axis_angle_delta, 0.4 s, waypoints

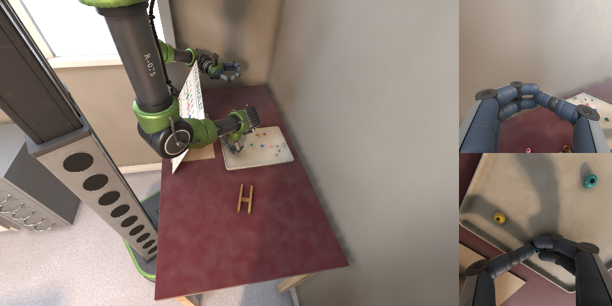R 373 -119 4, -1 3 -100, 27 -96 -3, 2, tips 0 -11 129, 12 7 130, -12 11 131. L 588 80 210, 60 -80 5, -78 -60 -19, 0, tips 0 5 129, 12 -4 130, -12 -4 130. Base. Camera -34 -595 732, 41 49 -77, 78 -62 2

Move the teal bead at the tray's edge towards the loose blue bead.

right position: 0.0 0.0 2.3; gripper: 0.0; thumb: 0.0 0.2 -0.1; index: 0.0 0.0 0.0; middle: 0.0 -0.3 -0.1
left position: 0.0 0.0 0.0; thumb: 0.0 -0.1 -0.1; index: 0.0 0.1 -0.1; middle: 0.0 0.1 -0.1
